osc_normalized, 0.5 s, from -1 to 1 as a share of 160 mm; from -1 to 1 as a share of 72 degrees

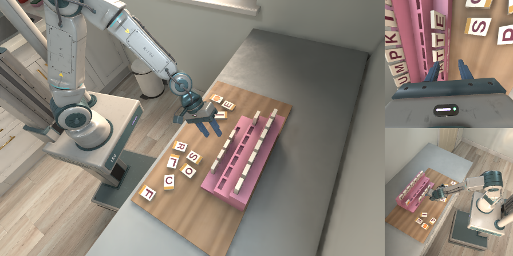R 554 91 92, 50 -20 -84, -85 7 -52, 47. Base. Camera 670 -281 718, -26 50 -83, 95 30 -11

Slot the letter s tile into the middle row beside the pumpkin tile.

[-0.289, -0.313, -0.123, -0.248, 0.169, 0.542, 0.15, 0.000, 0.000, 0.000]
